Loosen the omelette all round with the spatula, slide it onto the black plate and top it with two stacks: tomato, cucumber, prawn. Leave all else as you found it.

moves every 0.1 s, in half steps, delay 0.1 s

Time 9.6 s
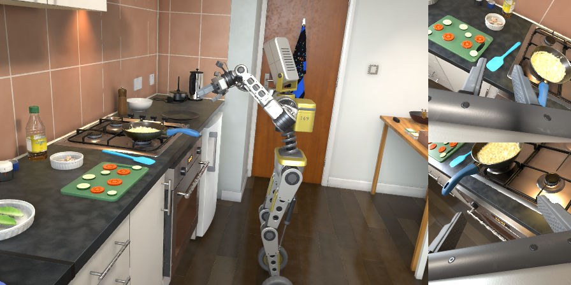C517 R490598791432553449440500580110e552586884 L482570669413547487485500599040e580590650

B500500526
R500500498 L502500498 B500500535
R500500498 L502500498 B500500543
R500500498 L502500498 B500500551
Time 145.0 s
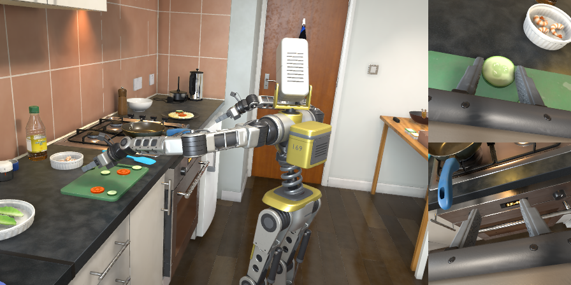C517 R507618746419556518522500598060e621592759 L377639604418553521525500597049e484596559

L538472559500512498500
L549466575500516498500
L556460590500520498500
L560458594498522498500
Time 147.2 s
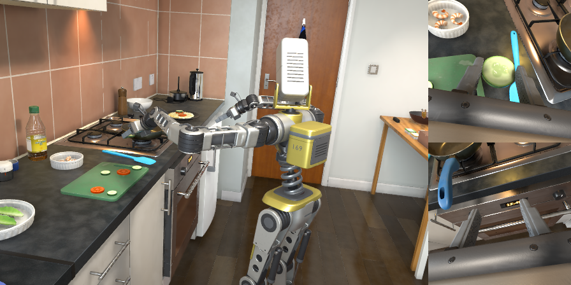C517 R508618747419556518522500598060e621592759 L407618651432556547557500582049e481593563

B518500482
B527499472
R500502504 B535499463
L500500504 B543498454
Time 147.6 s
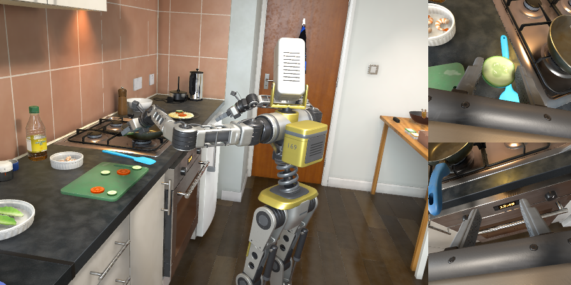C517 R509618758420556523528500596060e623592764 L402618669435556551562500579049e468593580

L500502504 B550498447
R500502504 B556497441
L500500504 B561496436
B564496431
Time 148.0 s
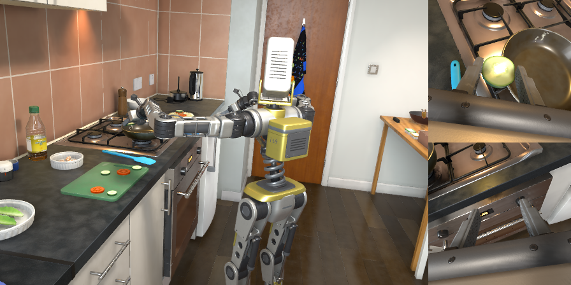C517 R516617787425556536544500590060e630592774 L395618717444556562574500567049e445593621

L502498502500502500500 B567496428
B569495427
L500500500 B569495427
L502500502 B568495428
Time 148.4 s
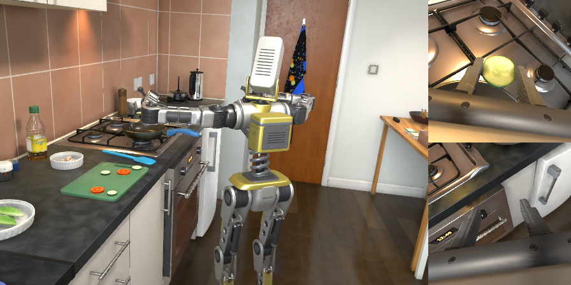C517 R532618823435556552562500578060e641592785 L399618781460556573587500549049e426593677

B565496430
B562496434
B557497439
B552497445
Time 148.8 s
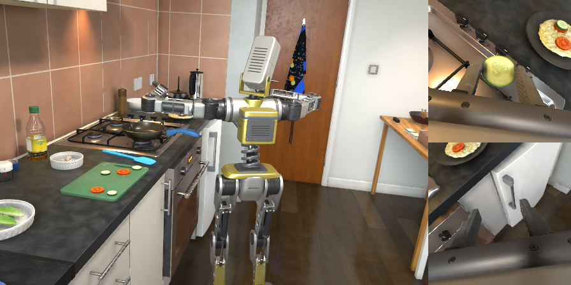C517 R554618853447556564577500564060e652592793 L416618840476556579596500529049e420593730

L500498496 B545498452
B538498460
L498498496 B529499468
R498498498 B521500477
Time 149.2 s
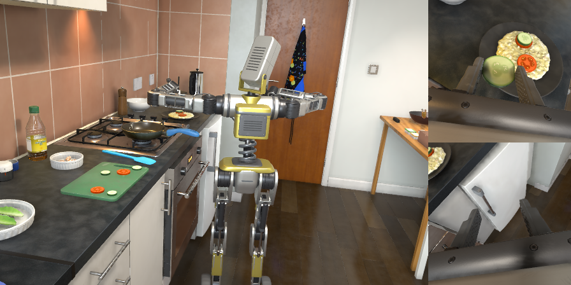C517 R572618870456556570585500552060e661592797 L433618876487556582599500516049e422593764

L498498496 B512500487
R496498498 L496498496500498500500
hold
hold
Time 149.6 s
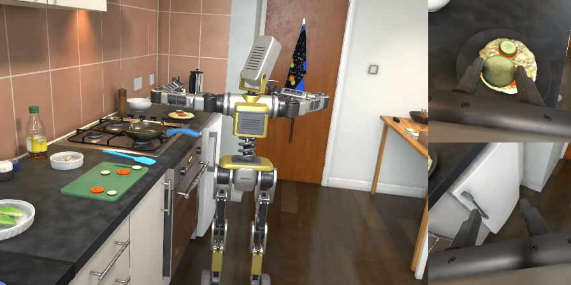C517 R577618874459556572587500550060e662592798 L438618884489556582599500514049e423593770

hold
hold
L500500500
hold
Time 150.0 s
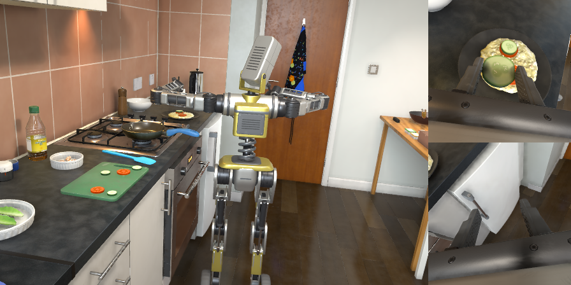C517 R577618873459556572587500550060e662592798 L438618883489556582599500514049e423593770

L504506504
L511520515500502500500
L522536530502506500500
L531554542504510500500
L537566549504510500500
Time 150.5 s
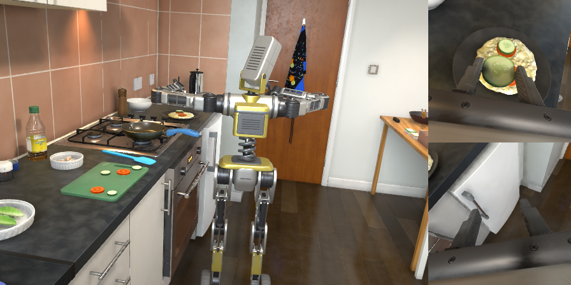C517 R577618873459556572587500549060e662592798 L441623888491555583599500510049e425594775

L535572544504508500500
L530568536502508500500
L519556521502506500500
L509540511
